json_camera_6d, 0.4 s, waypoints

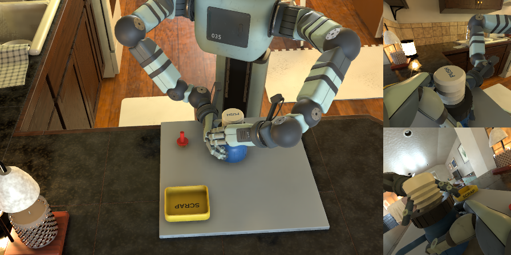R 114 42 1151, 81 50 -31, -57 57 -59, 74, tips 13 -4 105, 17 83 105, 3 82 107, -10 82 104. L 113 12 1116, -2 4 100, 100 -7 3, 81, tips 7 23 97, 18 -96 101, 3 -98 104, -11 -101 98. Base. Camera 1799, -3 -72 -69
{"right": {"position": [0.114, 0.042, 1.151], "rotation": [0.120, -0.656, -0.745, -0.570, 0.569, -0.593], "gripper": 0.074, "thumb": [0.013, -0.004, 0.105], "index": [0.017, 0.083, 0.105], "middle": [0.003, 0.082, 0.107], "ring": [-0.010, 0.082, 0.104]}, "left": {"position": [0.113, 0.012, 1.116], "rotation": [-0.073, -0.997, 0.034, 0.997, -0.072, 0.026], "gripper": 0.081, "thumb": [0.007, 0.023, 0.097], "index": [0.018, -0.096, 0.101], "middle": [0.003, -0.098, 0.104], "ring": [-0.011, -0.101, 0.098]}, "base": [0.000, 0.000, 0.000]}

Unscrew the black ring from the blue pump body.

{"right": {"position": [0.115, 0.041, 1.152], "rotation": [0.119, -0.656, -0.745, -0.568, 0.570, -0.593], "gripper": 0.059, "thumb": [0.013, 0.023, 0.107], "index": [0.016, 0.071, 0.106], "middle": [0.004, 0.067, 0.106], "ring": [-0.009, 0.078, 0.104]}, "left": {"position": [0.112, 0.010, 1.117], "rotation": [-0.073, -0.997, 0.024, 0.997, -0.072, 0.020], "gripper": 0.081, "thumb": [0.007, 0.023, 0.097], "index": [0.019, -0.097, 0.101], "middle": [0.004, -0.099, 0.104], "ring": [-0.011, -0.101, 0.098]}, "base": [0.000, 0.000, 0.000]}
